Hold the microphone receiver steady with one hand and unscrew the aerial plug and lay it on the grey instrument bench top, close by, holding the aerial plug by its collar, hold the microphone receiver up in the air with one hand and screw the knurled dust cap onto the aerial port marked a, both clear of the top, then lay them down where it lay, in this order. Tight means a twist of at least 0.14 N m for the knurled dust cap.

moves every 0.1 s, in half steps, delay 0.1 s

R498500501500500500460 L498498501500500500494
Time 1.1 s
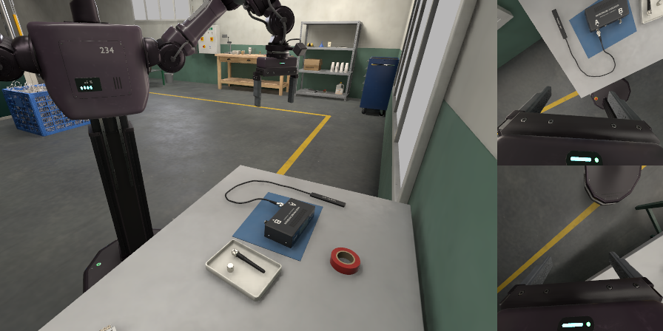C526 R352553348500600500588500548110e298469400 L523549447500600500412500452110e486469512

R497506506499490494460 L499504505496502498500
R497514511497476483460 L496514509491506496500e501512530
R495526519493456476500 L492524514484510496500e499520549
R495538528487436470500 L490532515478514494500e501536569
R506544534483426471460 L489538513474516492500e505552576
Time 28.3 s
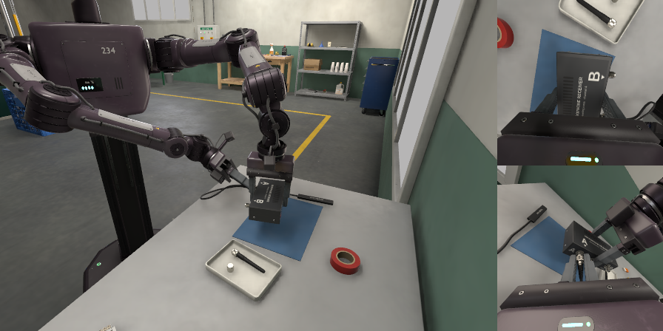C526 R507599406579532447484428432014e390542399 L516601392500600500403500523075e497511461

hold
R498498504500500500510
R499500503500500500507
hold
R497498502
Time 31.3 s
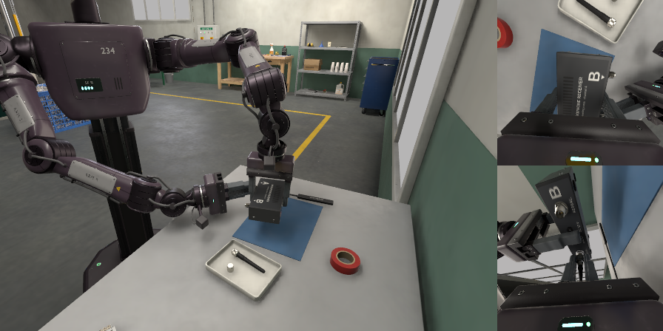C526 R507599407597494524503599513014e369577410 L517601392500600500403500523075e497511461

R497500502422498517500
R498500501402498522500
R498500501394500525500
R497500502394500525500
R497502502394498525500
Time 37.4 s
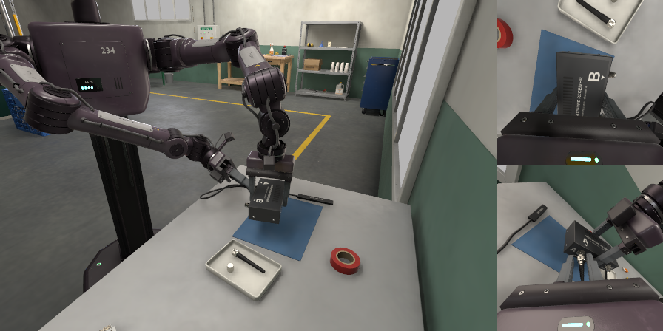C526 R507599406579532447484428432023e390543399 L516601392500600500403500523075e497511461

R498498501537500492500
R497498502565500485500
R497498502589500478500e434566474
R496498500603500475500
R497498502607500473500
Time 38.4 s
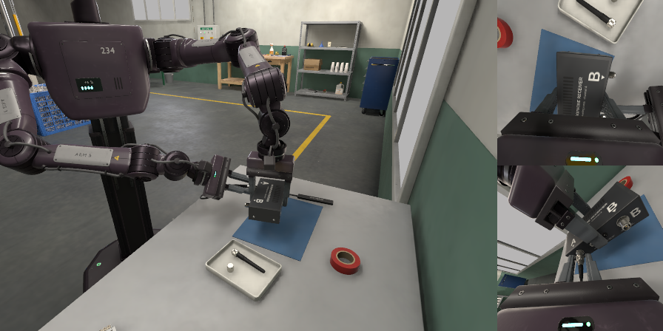C526 R507599407594531514485575436021e366569397 L516601392500600500403500523075e497511461

R498494504605500474500
R498494504591500477500
R497496502569500483479
R497496502542500489500
hold
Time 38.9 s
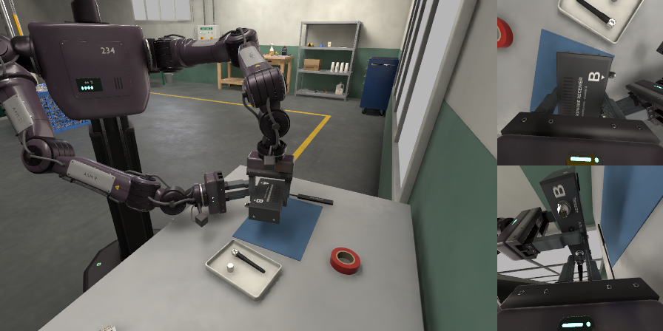C526 R507599407597494524503599514021e368577410 L516601392500600500403500523075e497511461

hold
hold
R496496500
R496498500500500500500
hold
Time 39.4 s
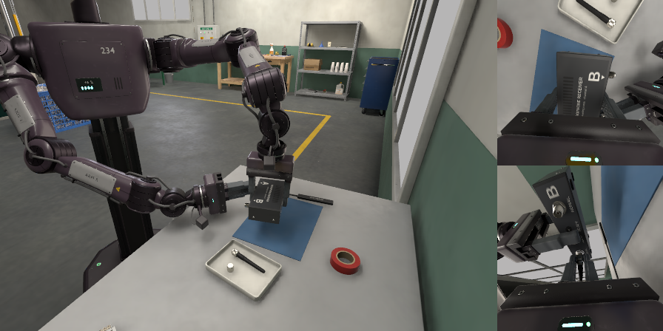C526 R507599407597492524504599517014e369577411 L516601392500600500403500523075e497511461

hold
R497496502486500504500
R497498502463500508500
R497498502435500515500
R496500500410500520500
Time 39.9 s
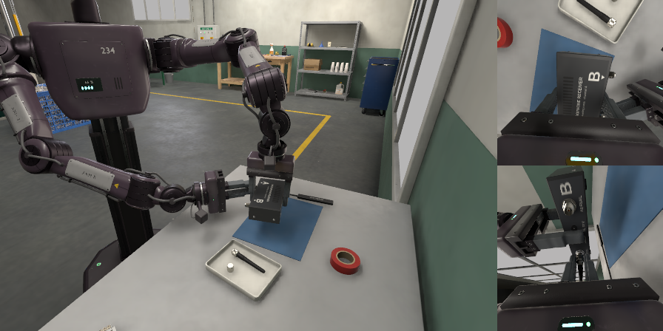C526 R507599407597502525499600497014e368577409 L516601392500600500403500523075e497511461

R496500500397500523500
R497500499396500524500
R498500501394498525500
R498500501394498525500
R497500499394498525500
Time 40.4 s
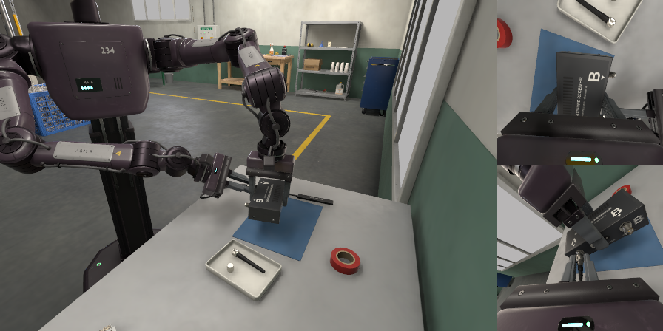C526 R507599407591541502480549415014e367567395 L516601392500600501403499523075e497511461

R497500499394498525500
R498498501394500525500
R497498502394500525500
R497496502409498523500
R498496501431498517510
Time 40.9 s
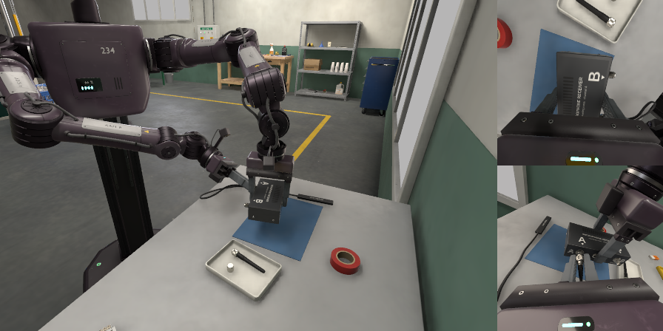C526 R507599406581540456480449416014e382549394 L516601392500600500403500523075e497511461

R498496501459500510507
R497496502486500504500
hold
hold
hold
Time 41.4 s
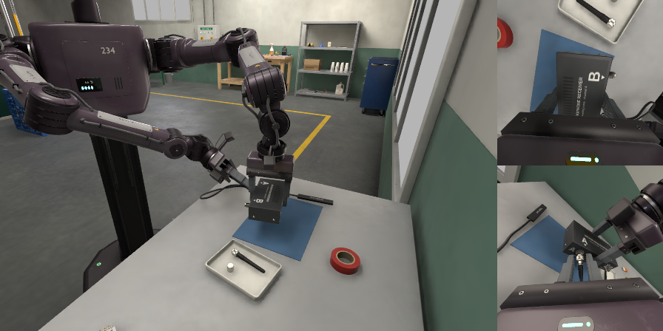C526 R507599406578533447484428432021e389543398 L516601392500600500403500523075e497511461

hold
R498498504514500496500
R497498502536500491500
R496500500563500484500e451548475
R497500502589500478500
R498498501603500475500
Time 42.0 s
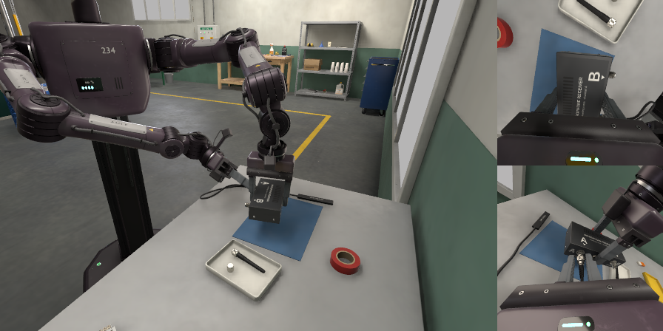C526 R507599407581541457480451415021e383549395 L516601392500600500403500523075e497511461

R498496501608498474500
R498496504608498474500
R498498504608500474500
R498498504608500474500
R497496502605500474500
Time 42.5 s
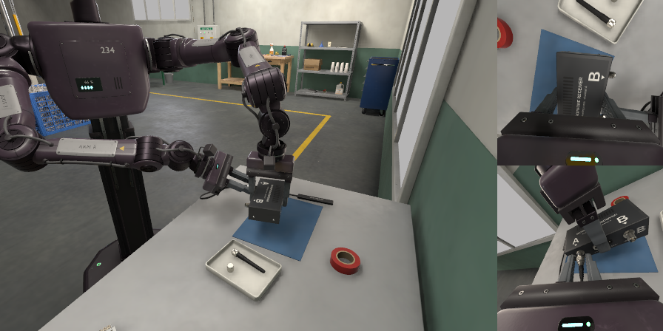C526 R507599407591540503480551416021e367567396 L516601392500600500403500523075e497511461

R497494502605500474500
R498494504605500474500
R497496502591500477500
R495496503569500483479
R495494503542500489500
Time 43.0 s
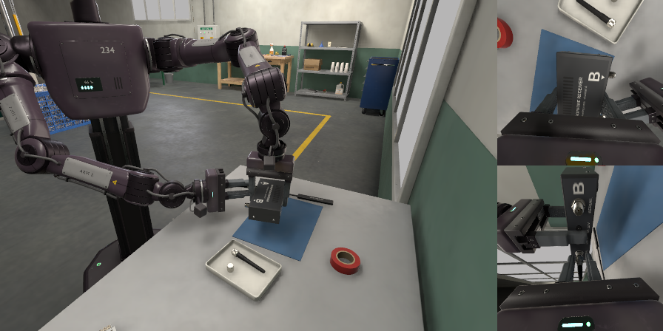C526 R507599407597501525499600498021e367577409 L516601392500600500403500523075e497511461

R497496502516500495500
hold
R497496502499500498500
R497496502485500502500
R497498502463500508500
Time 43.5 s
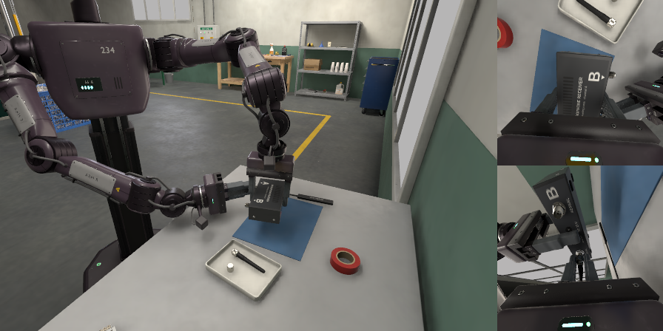C526 R507599407597492524504598517014e369577412 L516601392500600500403500523075e497511461

R498498501435500515500
R498500501410500520500
R497500502397498523500
R497500502394498525500
R498500501394500525500
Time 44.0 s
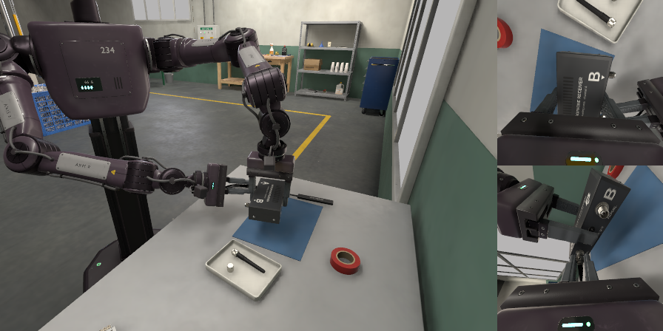C526 R507599407595523519488587452014e365573401 L516601392500600501403500523075e497511461

R498500501393498523500
R498500501392498526500
R498500501392498526500
R497500499394498525500
R497498499394498525500
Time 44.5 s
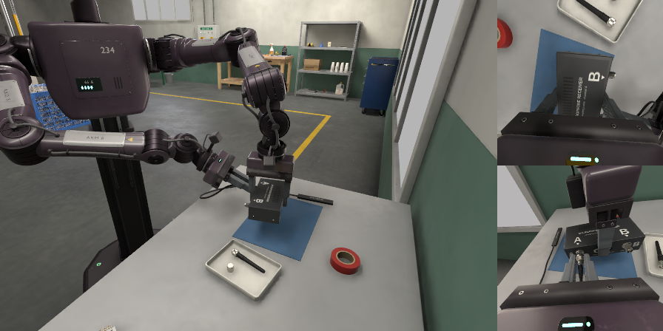C526 R507599406586547479477499403014e374558392 L516601392500600501403500524075e497511461

R498498501406498522500
R498496501429498518500
R498496501458500511500
R497496499484500505500
hold
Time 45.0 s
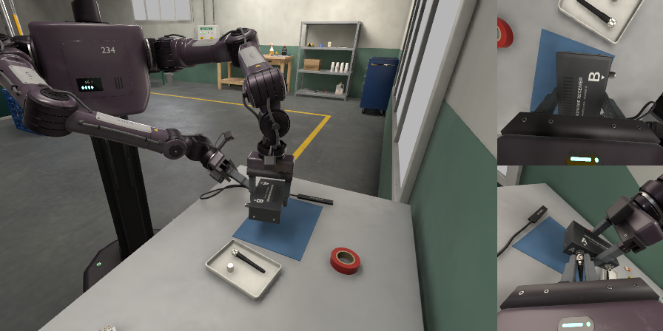C526 R507599406578533447484429432014e389544398 L517601392500600500403500523075e497511461

hold
R499498503500500500510
R499498503500500500507
hold
hold
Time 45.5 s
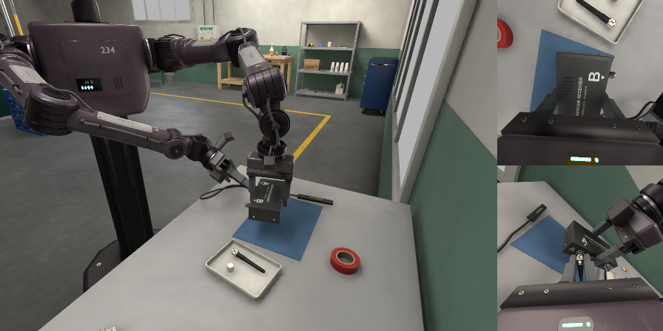C526 R507599406578533447484428432014e389544399 L516601392500600500403500523075e497511461

hold
R497498502514500496500
R497498502536500491500
R497500502564500483500e450548474
R497500502589498478500
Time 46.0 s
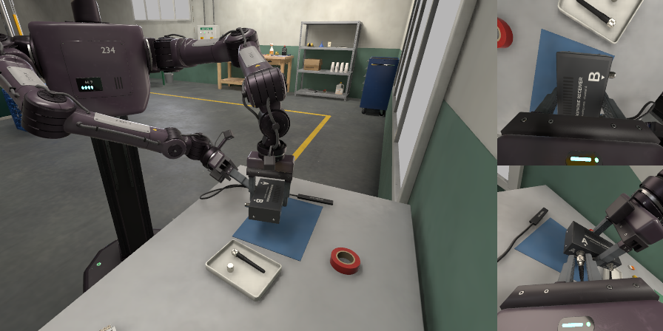C526 R507599406579537452482438423021e386546397 L516601392500600500403500523075e497511461

R497498502603500475500
R497496502608500474500
R497496502608498474500
R497496502605500474500
R498498504606500475500
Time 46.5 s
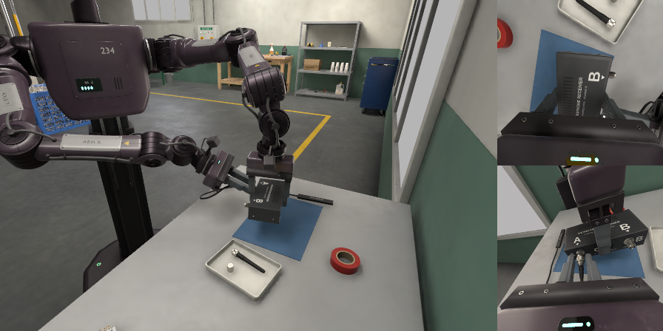C526 R507599407589544494479532408021e369564394 L516601392500600500403500523075e497511461

R498496504608498474500
R497494502607500473500
R498494504605500474500
R498496504591500477500
R497496502569500483479
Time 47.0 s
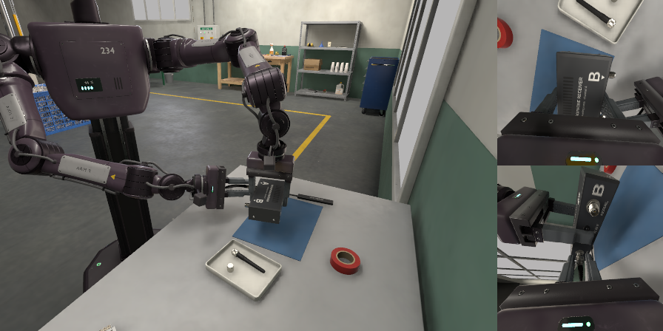C526 R507599407597509524495598482021e366576406 L516601392500600500403500523075e497511461

R496494500541500488500
R496496500516500495500
R497496502
hold
hold
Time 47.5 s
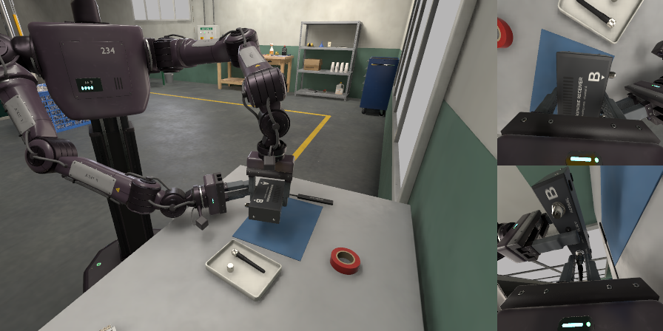C526 R507599407597492524504598517015e369578412 L516601392500600500403500523075e497511461

hold
R497498502485500502500
R497498502463500508500
R497498502435500515500
R496498500410500520500
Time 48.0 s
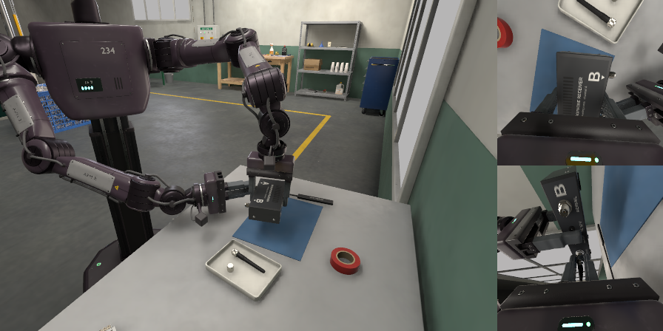C526 R507599407597499525501600504014e368577409 L516601392500600500403500523075e497511461

R496500500397500523500
R498500501396498524500
R498500501394498525500e518456464
R498500501393498523500
R498500501395498522500
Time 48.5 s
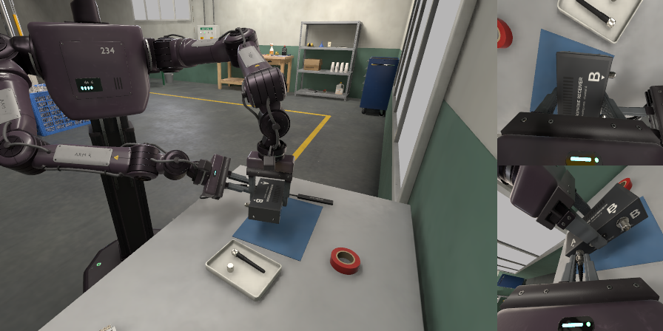C526 R507599407592539506481558421014e366568396 L516601392500600501403499523075e497511461

R496498500394500525500
R496498500394500525500
R498498501394498525500
R498498501409498523500
R498496501431500517510
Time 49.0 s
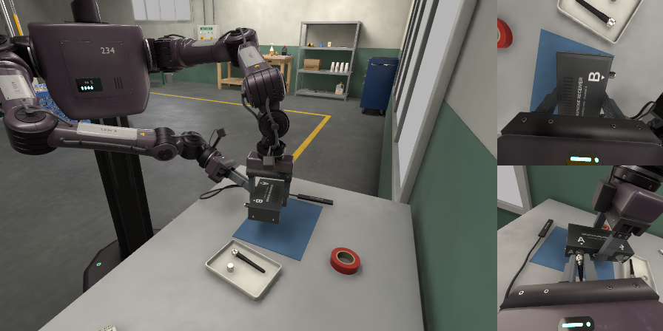C526 R506599406582542460479457412014e381551394 L516601392500600500403500523075e497511461

R498496501459500510507
R497496502484498505500
hold
hold
R498498501516500495500
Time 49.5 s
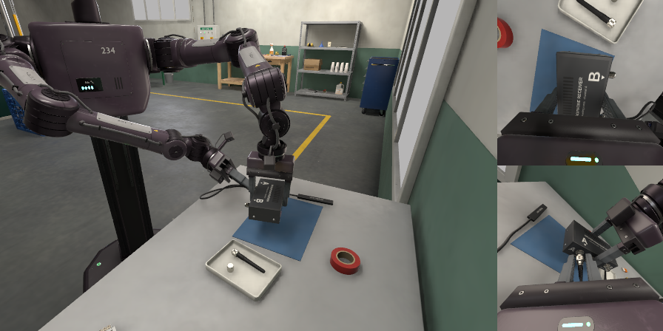C526 R506599406579532447485428433021e389545398 L516601392500600500403500523075e497511461

R499498503539500491500
R497500502565500485500
R495500503589500478500
R497498502602500476500
R498496504606500475500
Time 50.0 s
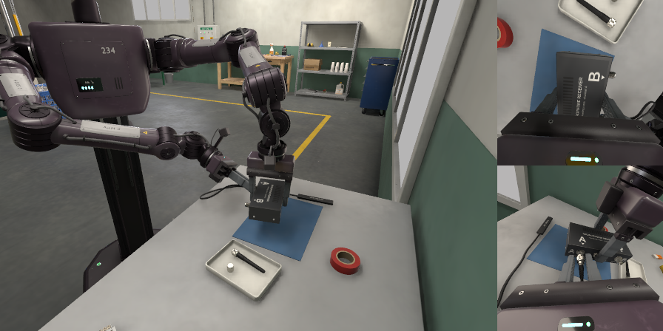C526 R507600406583545466479469407021e379554393 L516601392500600500403500523075e497511461

R498496504608500474500
R498496504607500473500
R497498502605500474500
R497496502607500473500
R498494504607500473500
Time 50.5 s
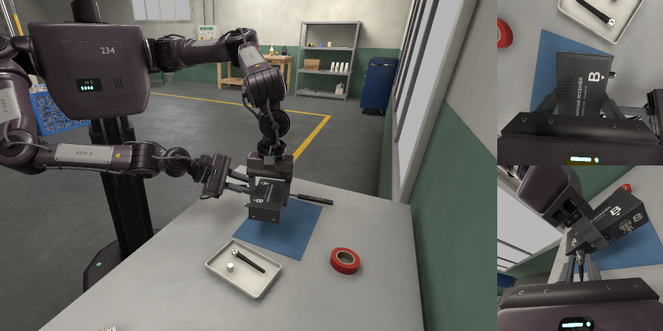C526 R507599407593535510483568428021e365570398 L516601392500600500403500523075e497511461

R498494504605498474500
R497494502591498477500
R497496502569500483479
R497496502542500489500
R497496502516500495500
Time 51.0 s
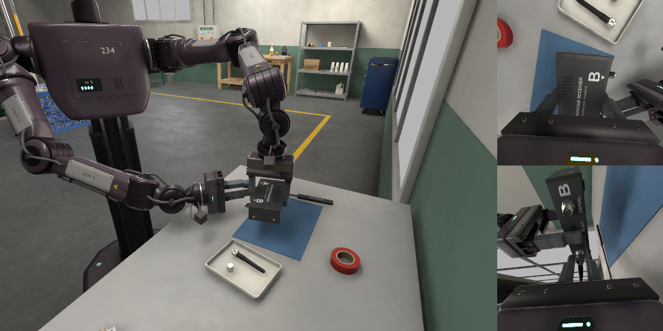C526 R507599407597496525502599510021e368578411 L516601392500600500403500523075e497511461

hold
hold
hold
hold
R497496502485500502500
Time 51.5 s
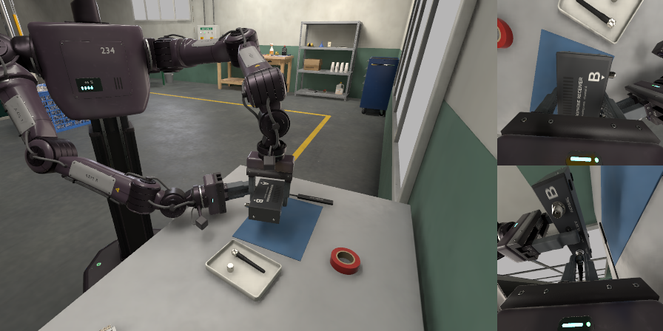C526 R507599407597492524504598517014e369578412 L516601392500600500403500523075e497511461

R497496502463500508500
R497498502435500515500
R497498499410500520500e488480456
R497500499397500523500
R498500501396500524500
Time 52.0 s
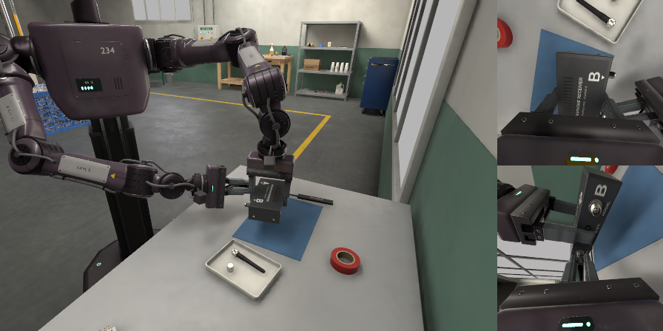C526 R507599407596519521490591460014e365576405 L516601392500600501403499523075e497511461

R498500501394498525500
R497500499393498523500
R497500499393498523500
R498498501394498525500
R498498501394500525500
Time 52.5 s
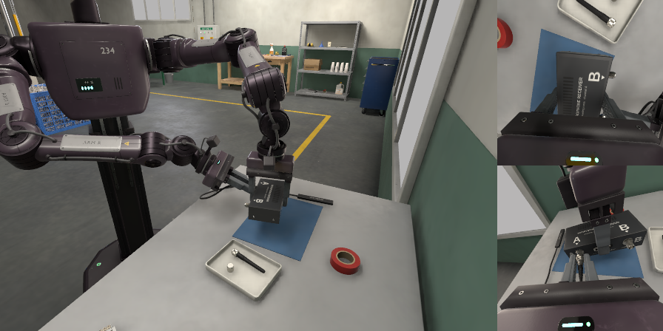C526 R507599406587546484477509403014e370563394 L516601392500600501403500523075e497511461

R498498501394498525500
R497496499409498523500
R497496499431498517500
R498496501458500511500
R497496502483500503500
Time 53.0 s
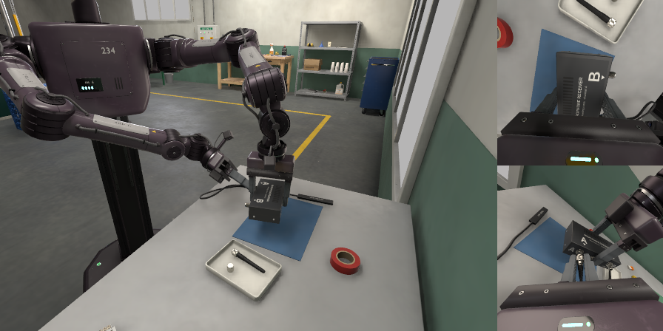C526 R507599406579534448484431430014e387546397 L516601392500600500403500523075e497511461

hold
hold
hold
hold
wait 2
R498496504
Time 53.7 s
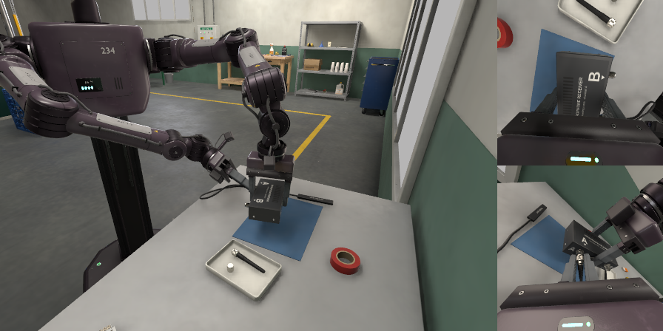C526 R506599406578532447484428432014e388545398 L516601392500600501403500523075e497511461

hold
hold
R498498504500500500510
R498498504500500500507
hold
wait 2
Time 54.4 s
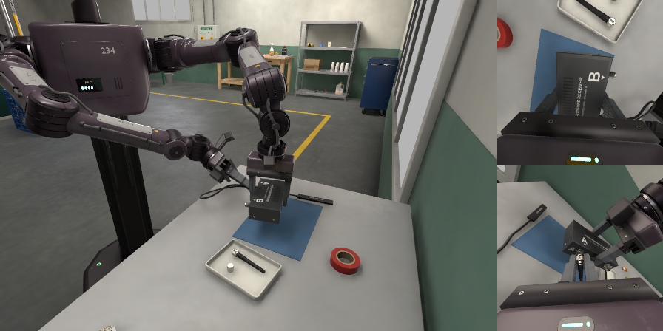C526 R507599406578533447484428432016e389545399 L516601392500600500403500523075e497511461

hold
hold
R497498499514500496500
R497498499536500491500
R496500500564500486500
R496498505589498478500
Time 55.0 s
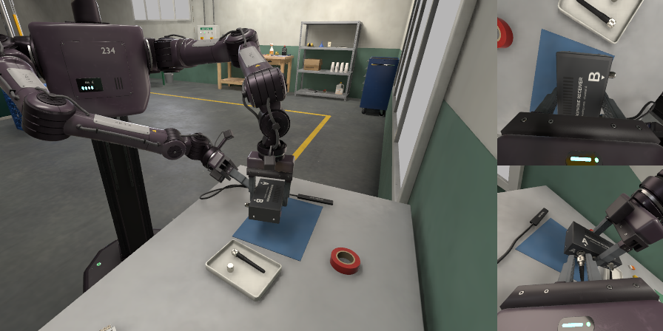C526 R507599406579537452482438423021e386547397 L516601392500600500403500523075e497511461

R497498502603500475500
R497498502608500474500
R497498502605500474500
R498496504605500474500
R498496504608498474500
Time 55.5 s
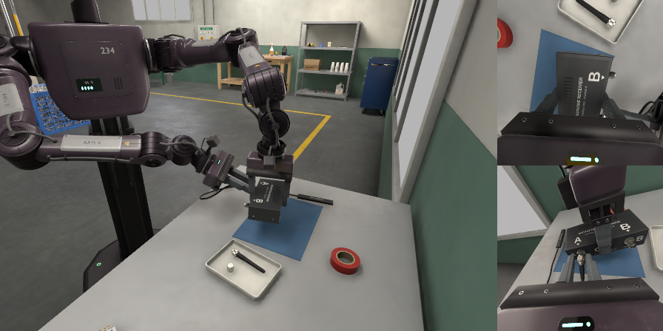C526 R507599407589544494478531408021e369565395 L516601392500600500403500523075e497511461

R498496504608498474500
R497496502605500474500
R497494502605500474500
R497494502591500477500
R498494504571500482479
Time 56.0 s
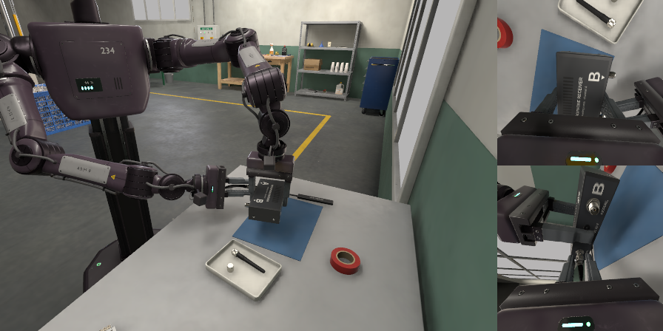C526 R507599407597509524495598482021e366577407 L516601392500600500403500523075e497511461

R497496502541500488500
R496496500516500495500
hold
hold
hold
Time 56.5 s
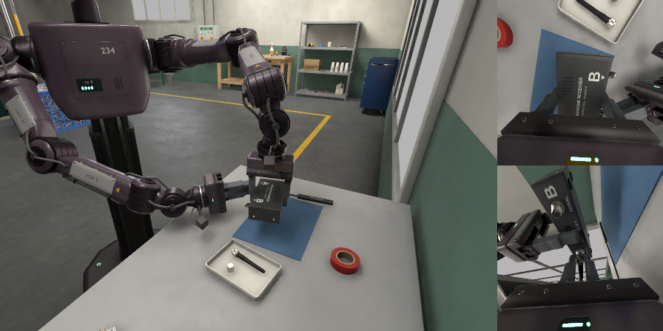C526 R507599407597492524504598518015e369578412 L516601392500600500403500523075e497511461

hold
R497496502483500503500
R497498502463500508500
R497498502436500514500e490488471
R497498502410500520500
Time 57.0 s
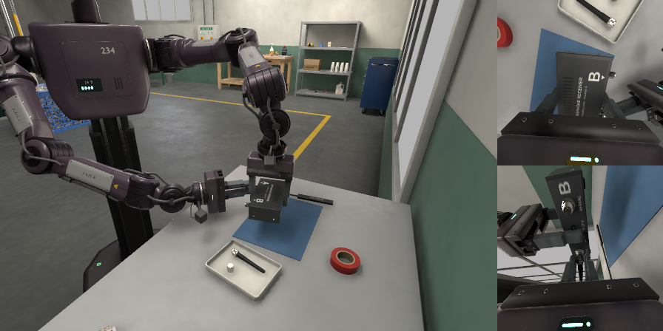C526 R507599407597502525499600497014e368578410 L516601392500600501403499523075e497511461

R497498502397500523500
R497500499395498522500
R498500501393498523500
R498498501394500525500
R498498501394498525500
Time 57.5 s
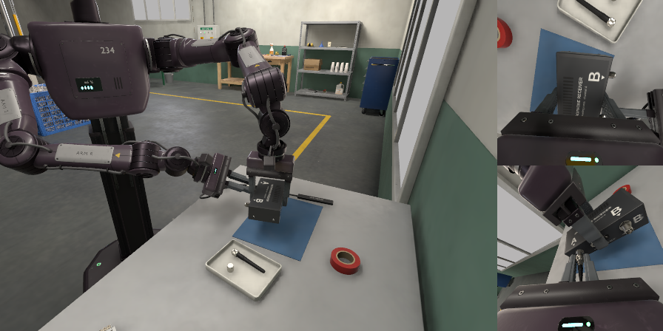C526 R507599407591541502480549415014e366570397 L516601392500600501403499524075e497511460

R498498501396498524500
R498498501396498524500
R497496502394498525500
R497494502408498521500
R499494503431498517510
